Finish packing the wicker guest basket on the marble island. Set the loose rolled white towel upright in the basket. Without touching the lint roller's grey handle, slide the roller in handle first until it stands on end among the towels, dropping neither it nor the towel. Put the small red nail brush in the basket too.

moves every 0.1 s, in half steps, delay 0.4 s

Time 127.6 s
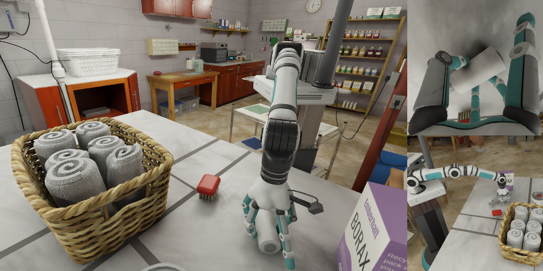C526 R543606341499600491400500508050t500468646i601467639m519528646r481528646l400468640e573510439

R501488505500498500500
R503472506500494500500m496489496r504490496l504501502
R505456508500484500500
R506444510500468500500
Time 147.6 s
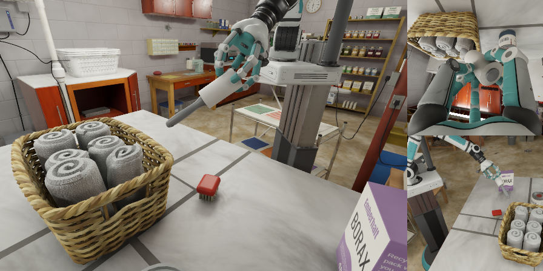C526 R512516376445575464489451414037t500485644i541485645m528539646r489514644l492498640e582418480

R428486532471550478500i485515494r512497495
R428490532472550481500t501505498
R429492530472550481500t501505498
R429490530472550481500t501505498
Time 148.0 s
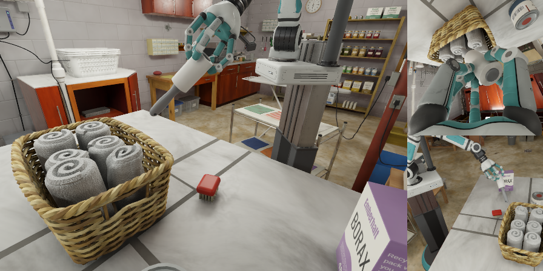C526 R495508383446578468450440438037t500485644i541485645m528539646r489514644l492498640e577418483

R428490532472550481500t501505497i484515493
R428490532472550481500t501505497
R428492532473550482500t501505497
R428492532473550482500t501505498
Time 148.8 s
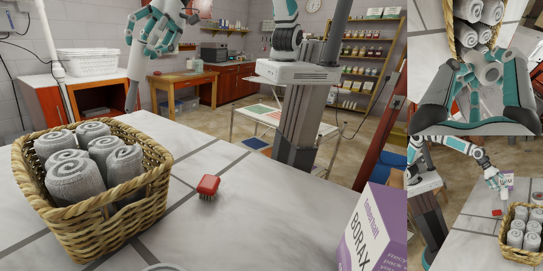C526 R461505395449582474414453521037t500485645i541485645m528539646r489514644l492498640e562425482

R457568505496518486500t501504497l502501498
R473576498501508491500t501504497i484515493
R483574497501502494500t501504498r511497495
R492570498503498495500t501504498i485515494
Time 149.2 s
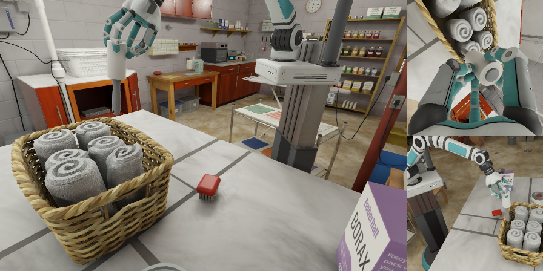C526 R445507401453585477424474560037t500485645i541485645m528539646r489514644l492498640e551434480

R496566500502498497500t501504498m491478492
R496562500501500498500t501504497l502500499
R497554498501500498500t501504497
R498542499t501504498m491478493
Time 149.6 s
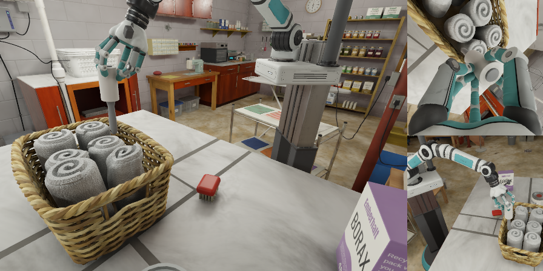C526 R437524400459589481428481566037t500485644i541485645m528539646r489514644l492498640e542448476

R500526500t501504498
R502508501t501504498
Rt501505498
Rt501505498l502501499
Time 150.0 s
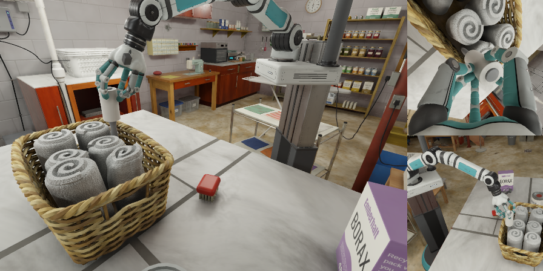C526 R436539400461591482427482566037t500485644i541485645m528538646r489513644l492498640e538457473

Rt501505498
Rt501504498
Rt501504498
R507496504t501504498m492478493
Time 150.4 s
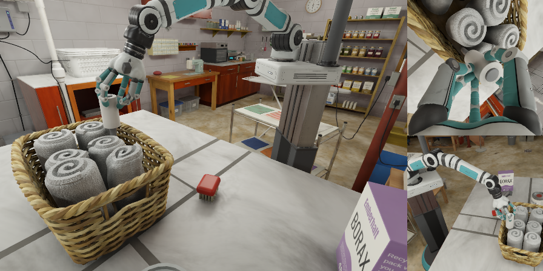C526 R435543399461591482427482566037t500485644i541485645m528538646r489514644l492498640e537459472

Rt501504498
Rt501504498
Rt501504498
Rt501504497
R502498504t501505497
R502506504499500497500t501505498
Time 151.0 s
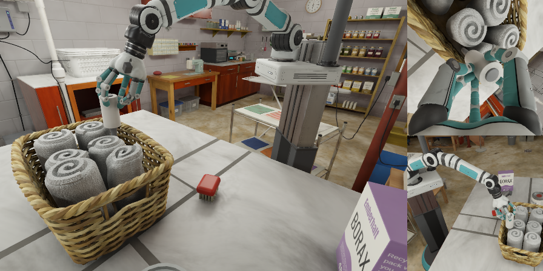C526 R436543399461591482427482566037t500485645i541485645m528538646r489514644l492498640e537458472

R501516505500500493500t501504498
R500524504498500492500t501504498
R501528503499500495500t501504497
R502532501499500497500t501504498
R502532501t501504498
R501532503t501504498
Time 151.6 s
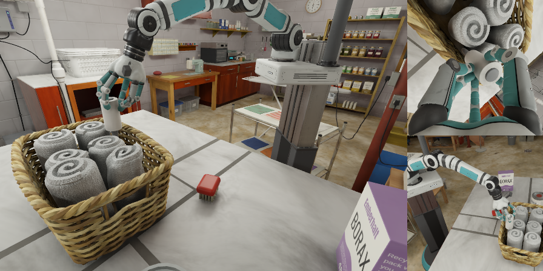C526 R436546399465592482426484566037t500485645i541485645m528538646r489514644l492498640e536461472

R502532504t501502499i491512497m495485496r507500498l498499501
R502528504t501502498i490512496m494484495r508499497l499500500
R503520502t501504498i485514494m491480494r509498496l501500499
R503516502t501505497i480515492m487476491r510496495l506502496
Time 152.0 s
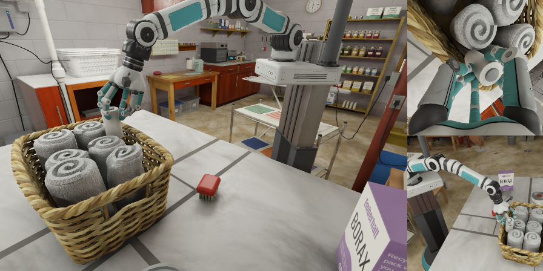C526 R435553399467592482426486566037t500485645i541485645m528538646r489514644l492498640e534466471

R502512504t501506497m488475491r511496495l504500498
R502506504t501505497i483515493m490477492
Rt501505497i485514494m492479493
Rt501505497
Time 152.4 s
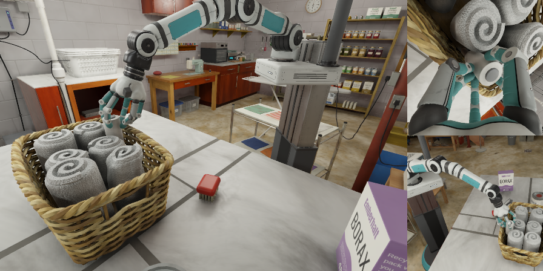C526 R435560399467592482426486566037t500485644i541485645m528539646r489514644l492498640e533470471

Rt501505498i485515494m492478493r512497495
Rt501504498i486510495m491483495r507496496l502501499
Rt500501500i495505499m497493499r504499499l501500500
Rt500500499i501500500m501500500r500501500l499500500
Rt500499500m501500500r500501500
Rm501500500r499501500
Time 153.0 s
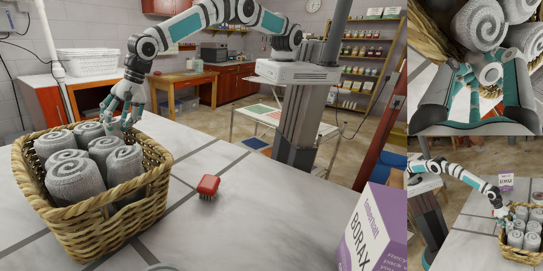C526 R435562399467592482426486566037t500485644i540485645m527539646r489513644l492498640e533471470

Rt500499500i501500500r499502500l498499500
hold
Ri500501500
hold
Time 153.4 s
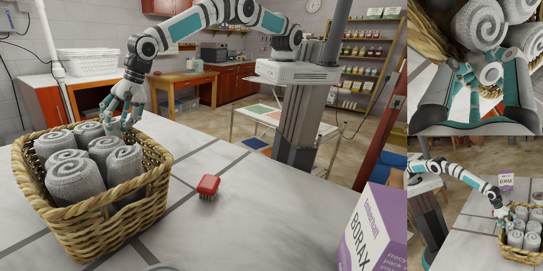C526 R435562399467592482426486566039t500484644i542485646m528541646r489514644l492498640e533471470

Rm501499499
hold
Rt500499500m501500499
R502494504t500494501i504500500m504503500r497504501l494498502
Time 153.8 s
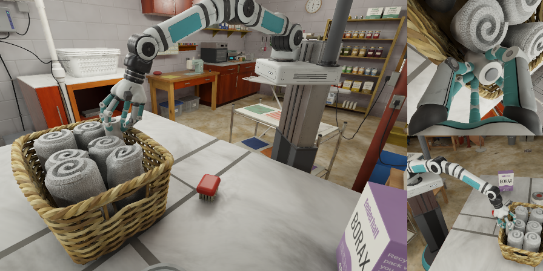C526 R435562399467592482426486566041t500483645i543484646m528541646r488515644l490497640e533471470

R502492504t500485501i510499500m507507500r492512501l483495504
R503488502t500479502i513497501m508509501r490516502l476492506
R503486502t500480501i513496501m507510501r489516502l475492505
R502482504t500483501i512496501m506509501r491514501l478493503
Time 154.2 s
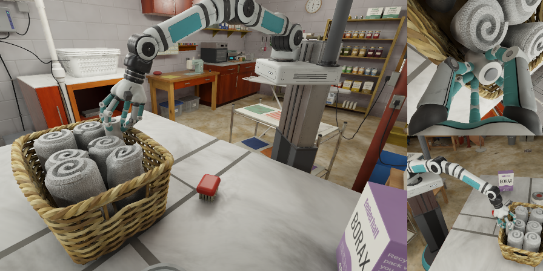C526 R435562399467592482426486566042t500482645i543484646m529541646r487515644l490497640e533471470

R504482505t500486500i511496500m506509500r492512500l476492501
R504476505t500488500i511496500m507509500r492511500l473491500
R505472503t500492500i507498500m505506500l476492500
R503466502500498500500i503499500m502503500l493497500
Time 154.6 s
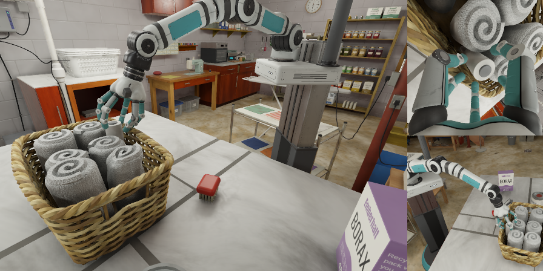C526 R435559399466592482426486566078t500460647i556482647m537551647r477531646l469490645e533470470

R505460503500496500500t500498500m499500500l503501501
R519448504499490502500i498501500m499498500l507502501
R538440502497484505500m498498500
R561464499493482508500i497501500m498498500l503501500
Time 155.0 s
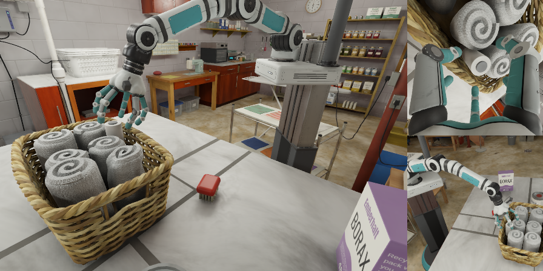C526 R435554399467592482426486565104t500447647i567478647m544560647r469543647l441481646e534467471

R577504499492482509500i497501500m498498500
R585528497492484509500i497501500m498497500
R595536496489486510500i497501500
R607542496488488512500i497501500m498497500
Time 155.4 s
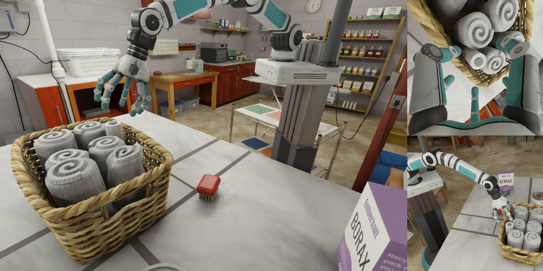C526 R441543398466591477420485559105t500445647i566479647m543559647r468544647l447483647e537457473

R610544498488490512500i497501500m498497500
R611544496487490511500i497501500m498497500
R611546496485488510500i497501500
R609546497487488511500i497501500m498498500
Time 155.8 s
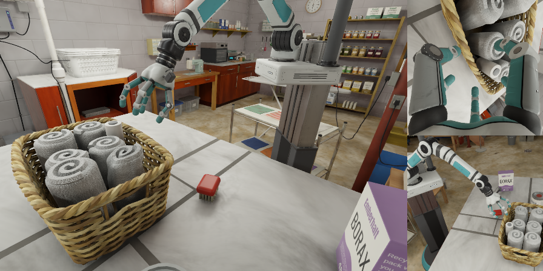C526 R460550397462586466415482550103t500445647i563480647m540556647r468544647l448483647e547442476

R609546497487488511500i497501500m498497500
R606546493486484508500i497501500m498497500
R596554492487478506500i497501500m498497500
R578564490489474507500i497501500m498497500
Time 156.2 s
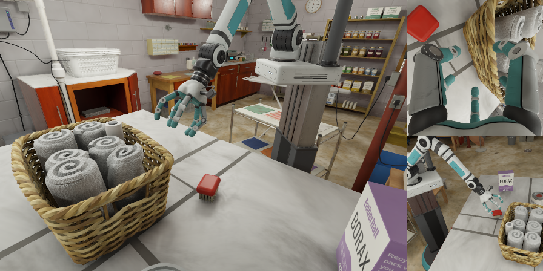C526 R485560395458579454413480545100t500445647i560481647m538553647r468544647l448483647e556435475

R549574487491468504500i497501500
R525572489495466501500i497501500m498497500
R507556492497474501500i497501500
R500534496498482499500m498497500
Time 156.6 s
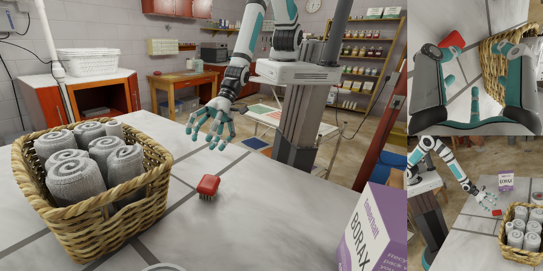C526 R506572393460571442409477535098t500445647i556482647m536550647r468544647l448483647e560436469

R500512500
R501500503m498497500
hold
hold
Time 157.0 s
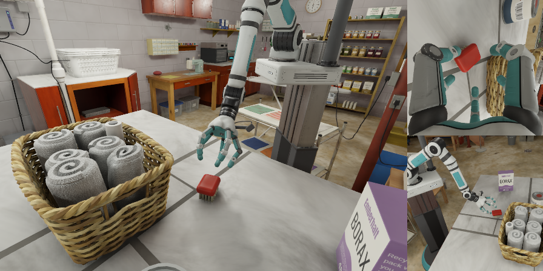C526 R512586390473568432404477515096t500445647i553483647m534547647r468544647l448483647e554448463

hold
hold
R500498500
hold
hold
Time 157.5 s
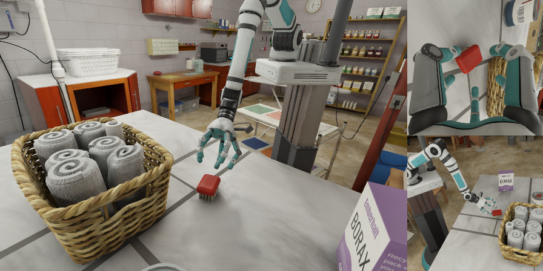C526 R511587390475568431403477513093t500445647i553483647m532545647r468544647l448483647e552450463

R501508498t500501500r501500500
R498522492t500504500i496501500m498497500r503497500l504501500
R496534486t500505500i493502500m497496500r503496500l505502500
R495538485t500505500i495502500m497496500r503496500
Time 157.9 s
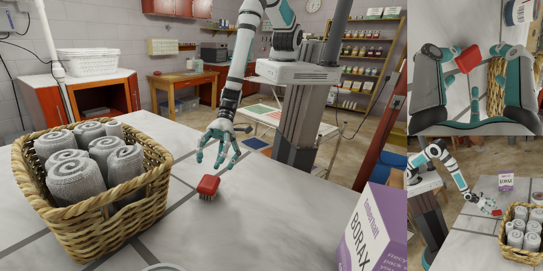C526 R511587389475568431403477513093t500445647i553483647m532545647r468544647l448483647e552450463

R496534486t500505500i495502500m497496500r503496500l505502500
R497528489t500505500i495502500m497496500r503496500l505502500
R498522492t500501500i498500500m499499500r500499500l501500500
R500516493t500505499i492502499m495494499r504494499l507502499
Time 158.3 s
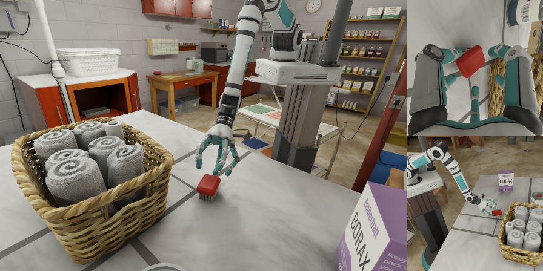C526 R510593387475568431403478513086t500449647i549484647m530542647r470541647l451484647e551455461

R502508497t500502500i498500500m499498500r501499500l502500500
Rt500503499i495502499m497496499r503496499l505501499
R501498503t500499500i502500500m501500500r499501500l499500500
hold
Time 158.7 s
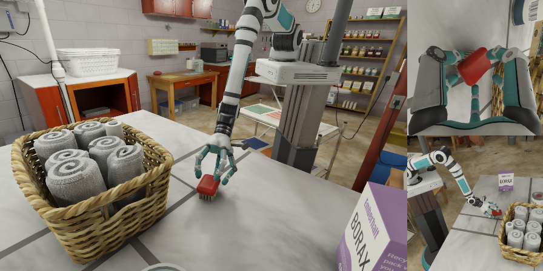C526 R509600384475568431403478513078t500453647i544485647m528539647r472538647l455486647e549462458

Rt500501500i499501500m500499500r500499500l501500500
R502498504t500504500i495501500m497497500r502497500l504501500
Ri495501500
Rt500504500i495501500m497497500r503497500l504501500
Rt500504500i496502500m498496500r502497500l504501500
Ri496502500m498496500r502497500l504501500
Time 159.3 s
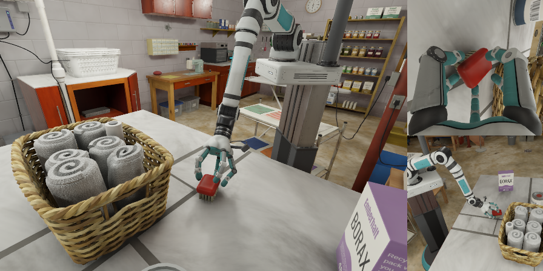C526 R509601383475568431403477513072t500456646i541487647m526535646r474536646l458486646e549464457

Rt500499500i496502500m498496500r502497500l504501500
Ri495501500m497497500r499501500l499500500
Ri495501500m497497500
Ri495501500m497497500
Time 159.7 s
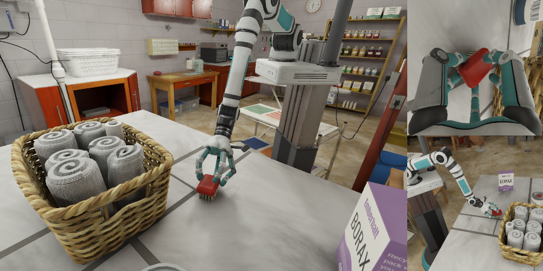C526 R509601384475568431403477513063t500460646i536488646m523531646r477532646l463488646e549464457

Ri495502500m498497500
Ri495502500m498496500
Ri495502500m498497500
Ri495502500m498497500
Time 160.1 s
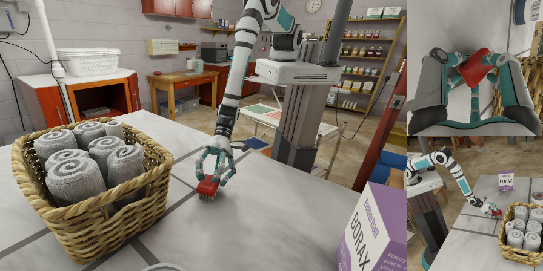C526 R509601383475568431403477513061t500459646i530490647m520527646r476533646l463488646e549464457

Ri500500499m497497500
Ri501499499m497497500
Rm497497500
Rt500501500i497501500m499498500r501498500l502501500
Rt500505499i491503497m496494497r505493498l508503498
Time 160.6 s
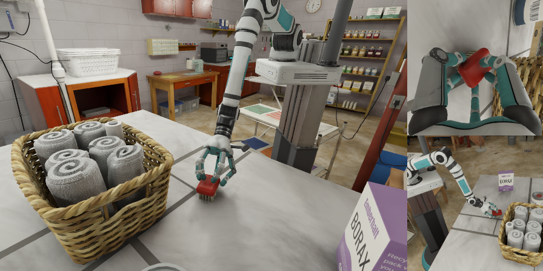C526 R509601383475568431403477513057t500459646i526492647m516523646r476533646l462488646e549464457

hold
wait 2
Rm496497498
hold
hold
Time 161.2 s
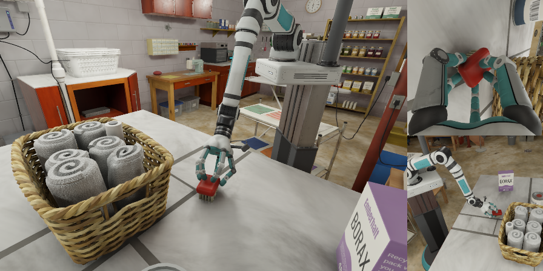C526 R509601384474568431404477513052t500461646i524494646m515519646r477531646l464489646e549464458

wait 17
R502488501
R502474501
R501454498t500505499r504494498l507502498
R500440496t500506498m498498499r504493497l509502497
R499434497t500507498r504492497l509503497
R498434496i498501499m498497499r504491497l510503497
R499446497t500508497i496501498m497497498r505490496l511503496
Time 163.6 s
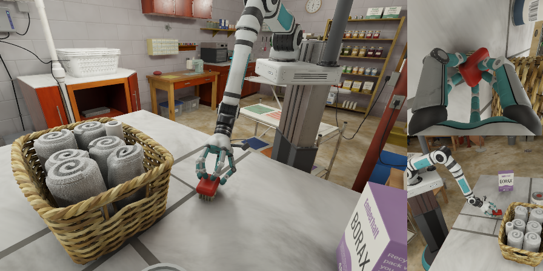C526 R509599384475568431403478513050t500460646i519494644m513517644r478531646l464489646e550462458

R501462498t500509497i495501498m496496497r505488496l512504496
R502480501t500510496i495501498m496495497r506487495l513504495
R502492501t500511496i494501498m495495497r506486495l514505495
hold
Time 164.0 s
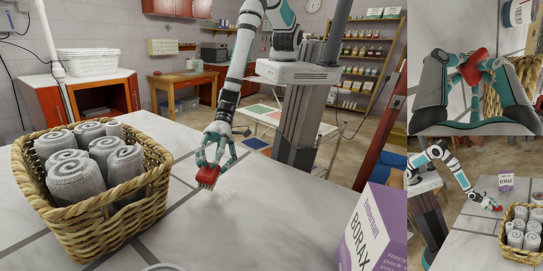C526 R508585382475568431403477513049t500461646i519495644m513516644r478531646l465489646e553451462

Rm496498498r506485494
hold
hold
hold
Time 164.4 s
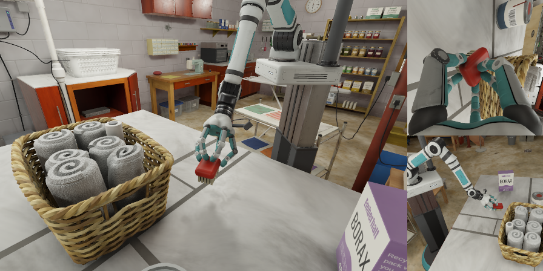C526 R508581382475568431403477513047t500461646i518496643m512514643r479531646l465489645e554448463

R503496502i495499498m496499499r505484494
hold
R502496504
R502496504
Rt500511496i496498498m497500500r506484493
R501490503501498505500
R498482503505494512500
R496468502509488519500
R492454502515482530500t500512496i497498500m497501500r506483493
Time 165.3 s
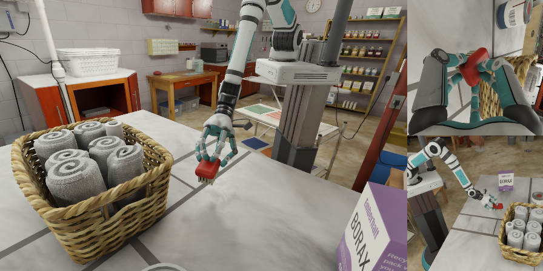C526 R508581382475568431403478513046t500462646i518496644m511513643r478530646l465489645e554448463

R489444503520478537500
R486438504525474540500
R485438502528472540500t499512495i498497500m497502500r505482493
R482440503527470537500
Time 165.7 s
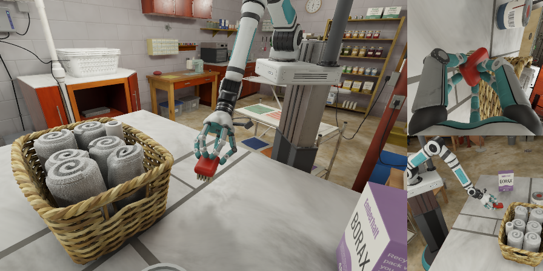C526 R507578382472569433405469507046t500462646i517496643m511513643r478530646l465489645e556445464

R482442503527468537500
R479442504529462538500
R477444503530458539500
R475446504530454539500
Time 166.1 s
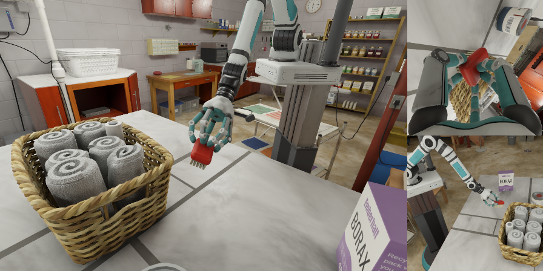C526 R504565382464571440419444482046t500462646i517496644m511514643r478530646l465489645e561437468

R472448504531452537500
R468452507532452535500i499496500m498501500r506483492l514506495
R465454507531452537500
R461458507531452537500
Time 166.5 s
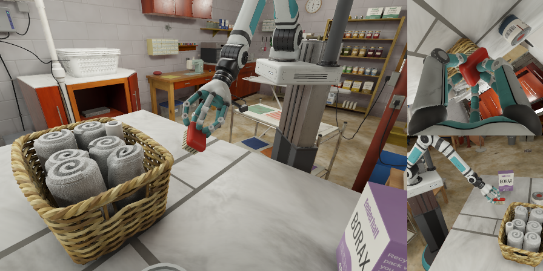C526 R499553382460573445447432449047t500461646i517495644m511514644r478530646l465489645e564431472

R456462507531454534500
R455472506529454533500
R452480506527454532500
R442486508529450533500
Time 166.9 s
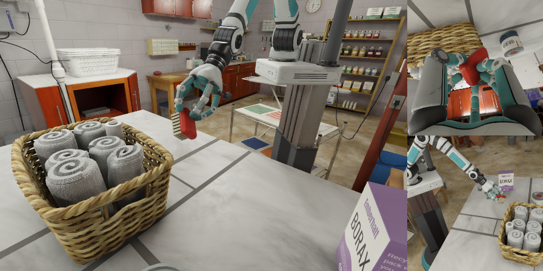C526 R492543383459575448491440421047t500461646i517495644m511514644r478530646l465489645e564428476

R432492509534448537500
R430498508535448539500
R431504506533450538500i499497500m498502500
R442518500530456532500
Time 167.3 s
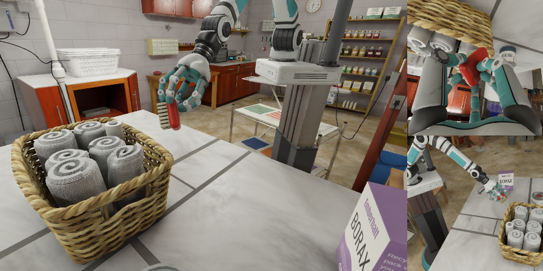C526 R482538383458576450534462414047t500461646i518495644m511514643r478530646l465489645e562429477

R455532494526464527500
R472534493517474519500
R487526495507484511500
R496510500503494506500
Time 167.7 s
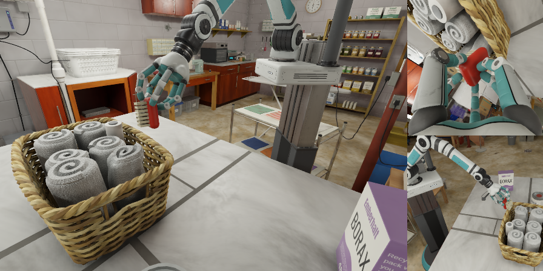C526 R466538384456577453571498430047t500461646i518495644m512514643r478530646l466489645e554435475

R501498503
hold
hold
R502508501501498498500
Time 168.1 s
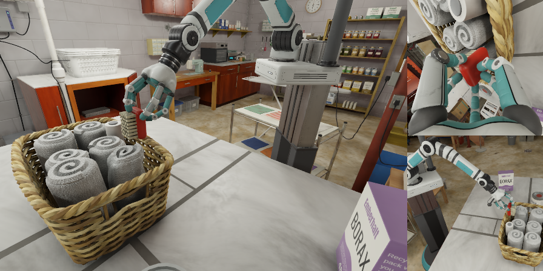C526 R458546382455577455583518447047t500461646i518494644m512515643r478530646l466489645e549443472

R502520501
R502526501501498498500
R502522501501498498500
R501520503
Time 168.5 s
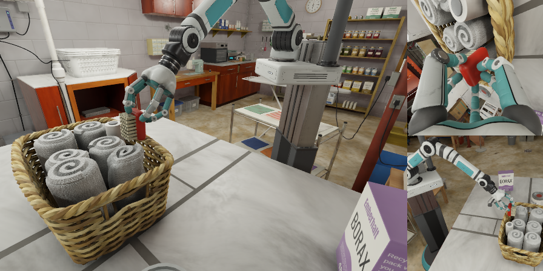C526 R458546382454576455583519448047t500461646i518494644m512515643r478530646l466489645e549444471

R501518503500498500500
R500518504i498499500m498501501
R500518504
R501514503
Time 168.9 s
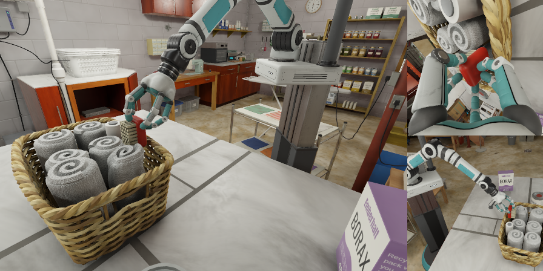C526 R458552381456578455584519449047t500461646i518494644m512515643r479530646l466489645e547447470

R501510503
R502506504
hold
hold
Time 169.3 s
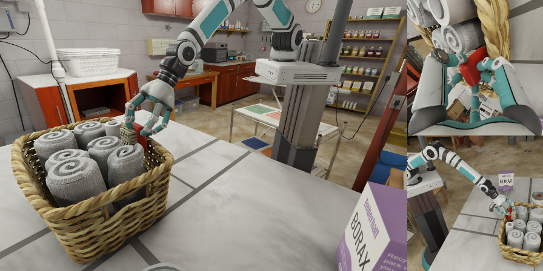C526 R457557381457578455585518450047t500462646i518494644m512515644r479530646l466489645e545450469

hold
hold
R502494504t500509497i499500500m499500500r505487495l511504497
R502490504t500503499r501495499l504501499
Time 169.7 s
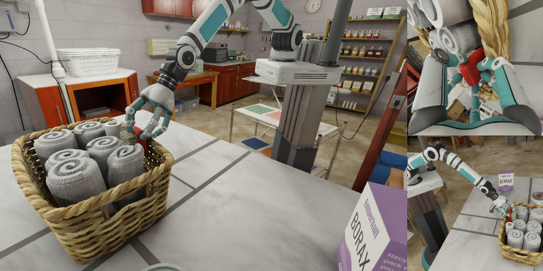C526 R457559381456578455585518450047t500462646i518494644m512515644r479530646l466489645e545452468

R502486504t500499500i501500500m500501500r499500500l499500500
R502484504r499500500
R502482504t500499500m501501500r499500500
R502478504t500499500i502499500m501502500r499500500l499499500
R502476504t500497500i505498500m503504500r498502499l496499500
R502474504t500494500i512496502m507510502r496505500l493497501
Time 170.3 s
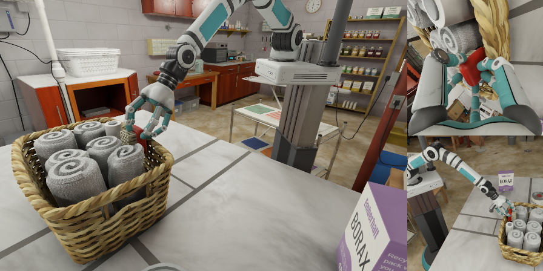C526 R457558381457578455585518450049t500461646i518494644m512515644r478531646l466489645e545451469

R502472501498506496500i515495502m509513502
R500468500493514491500t500498500i516494502m510514502r498502501
R496460495486526485500i512496501m507511501l499500500
R492458493479538481500t500502500
